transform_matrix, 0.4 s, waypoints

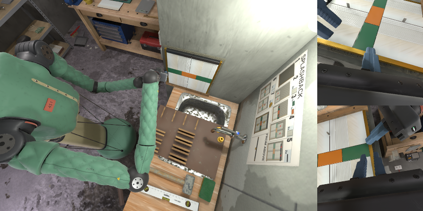R 747 165 269, 34 62 -71, -88 48 0, 18. L 768 211 193, 98 9 18, 18 2 -98, 0. Base. Camera 735 -379 1053, -5 38 -93, 99 -12 -10
right matrix: -0.340 -0.877 0.340 0.747 -0.618 0.481 0.622 0.165 -0.709 0.002 -0.706 0.269; gripper: 0.018
left matrix: 0.097 0.177 0.980 0.768 -0.995 0.021 0.094 0.211 -0.004 -0.984 0.178 0.193; gripper: 0.000
base: 0.000 0.000 0.000

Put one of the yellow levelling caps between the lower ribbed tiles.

right matrix: -0.254 -0.925 0.283 0.784 -0.795 0.366 0.483 0.124 -0.550 -0.102 -0.829 0.266; gripper: 0.050
left matrix: 0.107 0.175 0.979 0.712 -0.994 0.021 0.105 0.206 -0.003 -0.984 0.177 0.194
base: 0.000 0.000 0.001
